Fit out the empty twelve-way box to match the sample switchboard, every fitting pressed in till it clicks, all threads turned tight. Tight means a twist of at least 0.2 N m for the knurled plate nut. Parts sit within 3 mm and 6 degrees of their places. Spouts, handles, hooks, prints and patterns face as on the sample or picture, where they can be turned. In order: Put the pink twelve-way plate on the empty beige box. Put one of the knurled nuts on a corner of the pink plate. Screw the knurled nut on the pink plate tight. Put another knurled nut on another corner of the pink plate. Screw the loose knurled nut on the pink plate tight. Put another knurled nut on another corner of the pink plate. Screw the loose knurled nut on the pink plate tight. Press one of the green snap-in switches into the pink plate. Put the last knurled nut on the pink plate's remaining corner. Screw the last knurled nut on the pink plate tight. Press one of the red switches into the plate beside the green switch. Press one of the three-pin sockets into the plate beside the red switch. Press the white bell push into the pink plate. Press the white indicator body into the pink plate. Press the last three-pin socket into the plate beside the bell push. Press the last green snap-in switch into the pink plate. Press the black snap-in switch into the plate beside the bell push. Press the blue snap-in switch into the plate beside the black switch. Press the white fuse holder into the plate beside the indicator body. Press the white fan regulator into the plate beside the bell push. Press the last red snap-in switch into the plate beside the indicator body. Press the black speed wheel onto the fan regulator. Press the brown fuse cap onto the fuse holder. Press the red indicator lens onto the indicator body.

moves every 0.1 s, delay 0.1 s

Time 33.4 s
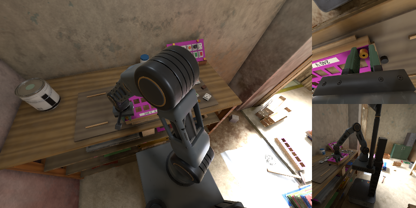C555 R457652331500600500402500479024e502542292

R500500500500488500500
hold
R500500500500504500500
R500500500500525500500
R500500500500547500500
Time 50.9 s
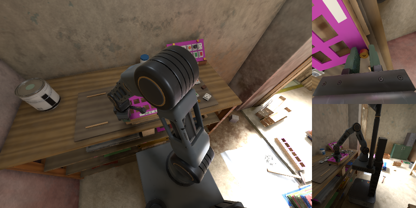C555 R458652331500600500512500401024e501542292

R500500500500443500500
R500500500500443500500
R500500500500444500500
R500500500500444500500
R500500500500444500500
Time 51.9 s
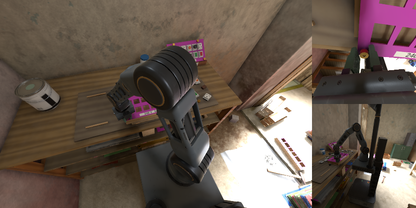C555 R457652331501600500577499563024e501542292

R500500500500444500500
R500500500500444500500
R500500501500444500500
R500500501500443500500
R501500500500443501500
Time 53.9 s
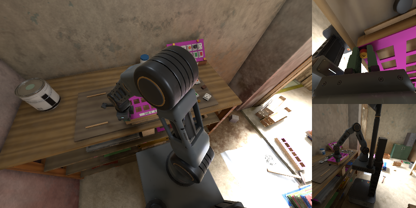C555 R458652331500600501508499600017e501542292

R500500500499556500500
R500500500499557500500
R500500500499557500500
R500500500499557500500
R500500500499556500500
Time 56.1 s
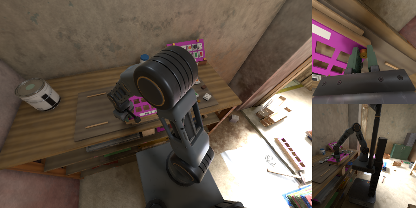C555 R457652331500600500449500414017e501542292

hold
hold
hold
R500500500500496500500
R500500500500476500500
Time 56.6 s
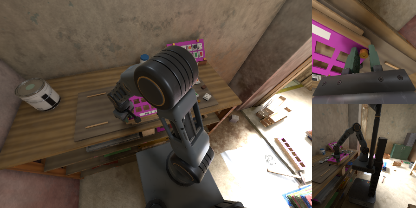C555 R457653331499600500450500414024e501542292

R500500500500455500500
R500499500500445500500
R500499500500444500500
R500500500500443500500
R500501500500443500500
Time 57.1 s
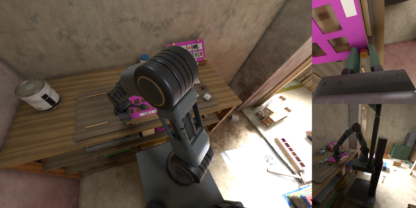C555 R457652331500600499534500406024e501542292

R500500500500444501500
R500500500500443501500
R500500500500443500500
R500500500500444500500
R500500500500444500500
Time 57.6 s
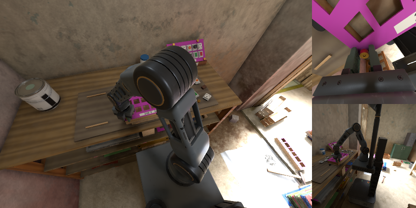C555 R457653331500600499599500485024e501542292

R501500501500444500500
R500500501500443500500
R500500500500443500500
R500499500500443501500
R500499500500444501500
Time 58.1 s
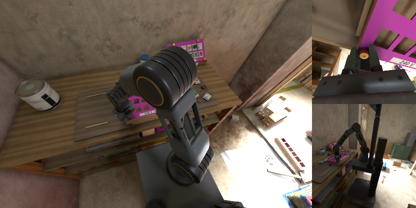C555 R457653331501600500561500579024e501542292

R500500500501444500500
R500500500501443500500
R500500500500443500500
R501500500500444500500
R500500500500444500500
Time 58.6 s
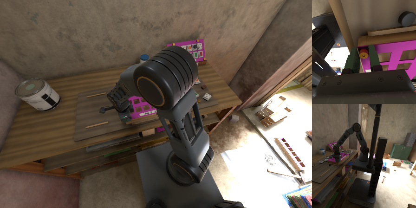C555 R457652331500600501460500592024e501542292

R500500500500447500476
R500500500500467500500
R500500500500488500500
hold
hold
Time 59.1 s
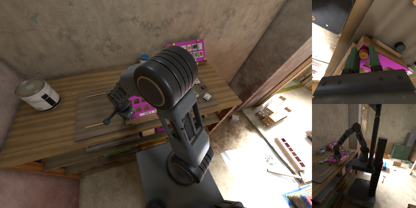C555 R457652331500600501414500551019e501542292

hold
R500500500500504500500
R500500500500524500500
R500500500500546500500
R500500500500555500500
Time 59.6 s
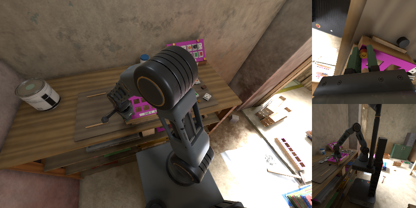C555 R457652331500600500430500571017e501542292

R500500500500557500500
R500500500500557500500
R500500500500557500500
R500500500500557500500
R500500500500558500500
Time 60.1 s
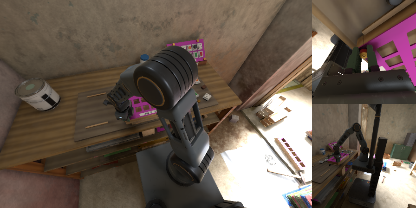C555 R457652331500600500529500596017e501542292

R500500500499558500500
R500500500499557500500
R500500500499557500500
R500500500499557500500
R500500500499557500500
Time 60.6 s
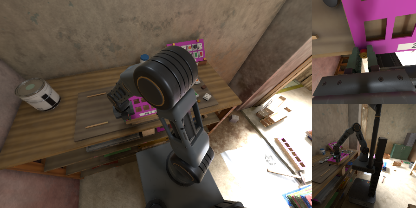C555 R457652331500600500598500520017e501542292

R500500500499557500500
R500500500499557500500
R500500500499557500500
R500500500499558500500
R500500500499558500500
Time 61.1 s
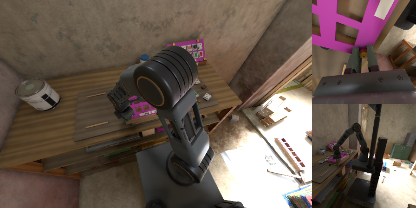C555 R457652331500600500564500423017e501542292

R500500500499557501500
R500500500499553501500
R500500500499534501500
R500500500499514501500
hold
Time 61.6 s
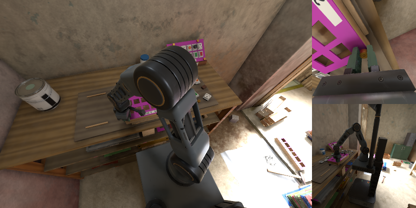C555 R457652331500600500489500401017e501542292

hold
R500500500499503501511
hold
hold
hold
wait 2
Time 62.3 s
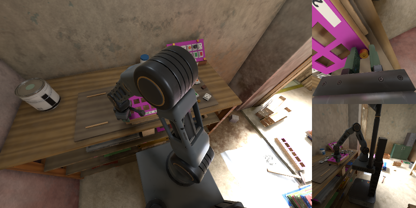C555 R457652331499600500486500401028e501542292

R500499500500501500500
R500495500
R500490500
R500486500
R501484501500499500500
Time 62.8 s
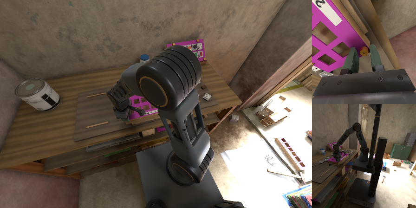C555 R457650331499600500485500401028e502541291

R504489504500494500500
R510495508500487500504
R521498517500474500500
R532500526500461500500
R538500531500452500500
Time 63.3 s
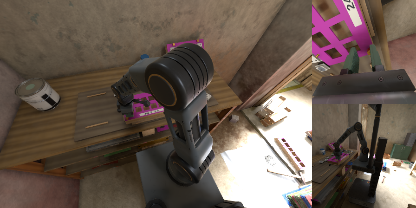C555 R464645336499600499515500401028e507540290

R541500533501447500500
R543500535501446500500
R543500535501446500500
R543500535500445500500
R543500535501445499500
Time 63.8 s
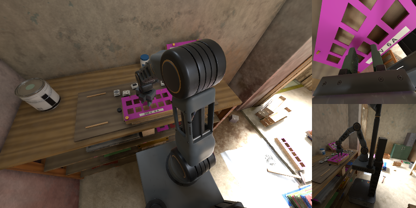C555 R487645354499600499591500458032e513540296

R544500536501444499500
R544500536501443500500
R545500537501443500500
R545501537501443499500
R545501537501443499500
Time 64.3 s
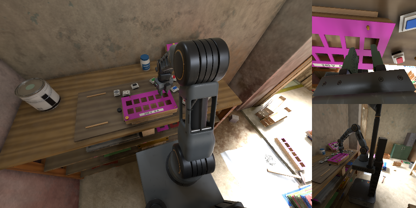C555 R512645373500600500581500559032e520543306

R545500537501443499500
R545502537501443500500
R545505536500443500500
R541514534501446499500
R537524531501451499500
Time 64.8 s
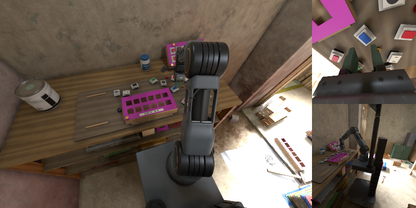C555 R537647392500600500487500599032e530552319

R528528523501464500500
R517526514501478500500
R507518507501490499500
R502510503
R500505501500500500500
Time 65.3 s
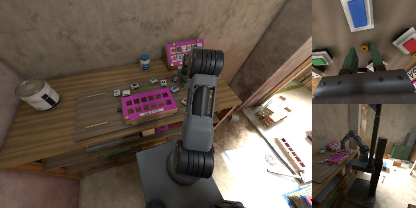C555 R548659400500600500443500582032e536563330

hold
hold
R500503500500507500500
R500506500500513500500
R500509500500512500500
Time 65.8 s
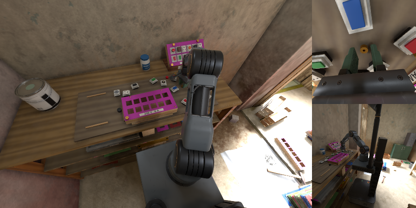C555 R548661400500600500449500586032e536564331

R500510500500508500500
R500508500500504500500
R500504500500501500468
R500501500
hold
